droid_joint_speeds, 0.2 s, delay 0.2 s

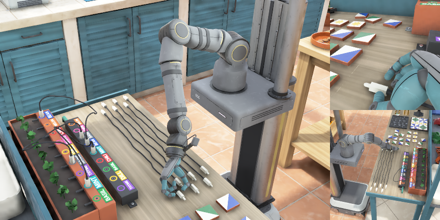R joints 11 64 42 105 -3 -21 16, 493 310 8, -8 70 -71, 100 3 -8, 14, tips 14 21 91, 14 58 92, 5 36 62. Torso joints 575. Base. Camera 954 982 841, -44 -72 -54, -85 52 0

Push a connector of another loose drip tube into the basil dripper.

[0.00, 0.02, -0.01, -0.01, -0.01, -0.01, 0.00, 0.92, 0.005, 0.010, 0.000, 0.005, -0.010, 0.000, 0.000, 0.000, 0.000, 0.000, 0.000, 0.000, 0.00]
